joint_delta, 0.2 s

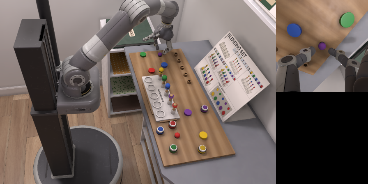R joints -8 40 39 89 -44 71 -93, 545 354 68, -2 3 -100, -59 81 4, 35, tips 0 -30 176, 30 123 159, 0 28 178, -30 124 157. Torso joints 693. Base. Camera 179 -943 1098, 13 67 -73, 99 -12 7

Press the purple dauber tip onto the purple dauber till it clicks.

R497513495511498472517501t500499499i500502498m500501500r500500500 B500500500
